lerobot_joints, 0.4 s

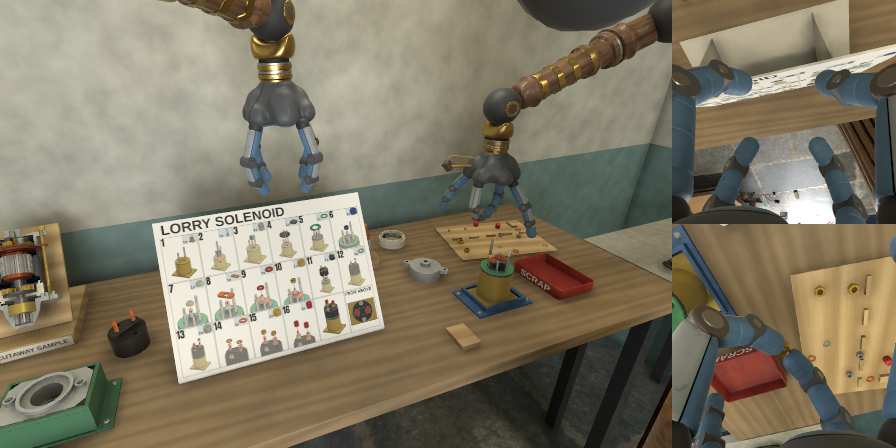R joints 35 88 -118 116 -105 66 -30, 549 -93 141, 1 0 -100, 42 -91 0, 8, tips 0 -13 163, 121 0 174, -1 14 163, -121 0 174. L joints 81 98 -98 125 -88 79 -14, 518 425 329, -1 0 -100, 54 -84 0, 86, tips 0 52 179, 53 0 179, 0 -53 179, -53 0 179. Torso joints 457. Base. Camera -191 553 569, 86 -28 -43, -32 -95 -3
{"right_j1.pos": 34.6, "right_j2.pos": 88.0, "right_j3.pos": -117.5, "right_j4.pos": 115.8, "right_j5.pos": -105.2, "right_j6.pos": 66.1, "right_j7.pos": -29.5, "right_grip.pos": 4, "right_thumb_x.pos": 0.0, "right_thumb_y.pos": -13.3, "right_thumb_z.pos": 163.0, "right_index_x.pos": 120.6, "right_index_y.pos": -0.2, "right_index_z.pos": 174.5, "right_middle_x.pos": -0.7, "right_middle_y.pos": 13.9, "right_middle_z.pos": 162.8, "right_ring_x.pos": -121.1, "right_ring_y.pos": 0.3, "right_ring_z.pos": 174.5, "left_j1.pos": 80.8, "left_j2.pos": 98.0, "left_j3.pos": -97.9, "left_j4.pos": 125.0, "left_j5.pos": -87.8, "left_j6.pos": 79.0, "left_j7.pos": -13.8, "left_grip.pos": 44, "left_thumb_x.pos": 0.0, "left_thumb_y.pos": 52.4, "left_thumb_z.pos": 179.0, "left_index_x.pos": 52.5, "left_index_y.pos": -0.5, "left_index_z.pos": 178.7, "left_middle_x.pos": 0.2, "left_middle_y.pos": -52.8, "left_middle_z.pos": 178.6, "left_ring_x.pos": -52.6, "left_ring_y.pos": 0.2, "left_ring_z.pos": 178.7, "t1.pos": 457.0, "forward.pos": 0.0, "left.pos": 0.0, "turn_left.pos": 0.0}

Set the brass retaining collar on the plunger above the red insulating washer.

{"right_j1.pos": 31.7, "right_j2.pos": 86.3, "right_j3.pos": -115.4, "right_j4.pos": 127.9, "right_j5.pos": -109.3, "right_j6.pos": 72.4, "right_j7.pos": 2.1, "right_grip.pos": 0, "right_thumb_x.pos": 0.0, "right_thumb_y.pos": -9.9, "right_thumb_z.pos": 160.7, "right_index_x.pos": 120.5, "right_index_y.pos": -0.2, "right_index_z.pos": 174.5, "right_middle_x.pos": -0.5, "right_middle_y.pos": 8.7, "right_middle_z.pos": 159.6, "right_ring_x.pos": -120.7, "right_ring_y.pos": 0.3, "right_ring_z.pos": 174.6, "left_j1.pos": 80.8, "left_j2.pos": 98.0, "left_j3.pos": -97.9, "left_j4.pos": 124.9, "left_j5.pos": -87.9, "left_j6.pos": 79.0, "left_j7.pos": -13.7, "left_grip.pos": 44, "left_thumb_x.pos": 0.0, "left_thumb_y.pos": 52.0, "left_thumb_z.pos": 179.0, "left_index_x.pos": 53.0, "left_index_y.pos": -0.5, "left_index_z.pos": 178.6, "left_middle_x.pos": 0.3, "left_middle_y.pos": -52.9, "left_middle_z.pos": 178.5, "left_ring_x.pos": -52.7, "left_ring_y.pos": 0.2, "left_ring_z.pos": 178.5, "t1.pos": 457.0, "forward.pos": 0.1, "left.pos": -0.2, "turn_left.pos": 0.0}
